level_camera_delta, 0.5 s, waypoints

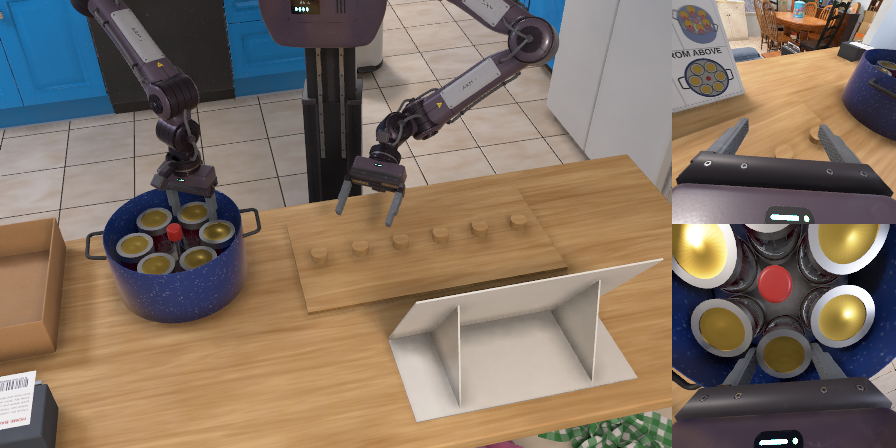R -330 1007 1205, 0 100 0, -95 0 31, 74. L 31 1001 1181, -34 44 -83, -93 0 38, 100. Base. Camera 1115, -2 66 75, 100 3 0

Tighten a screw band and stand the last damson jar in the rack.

R500477500500500500504 L500500499500500500500 B500500500
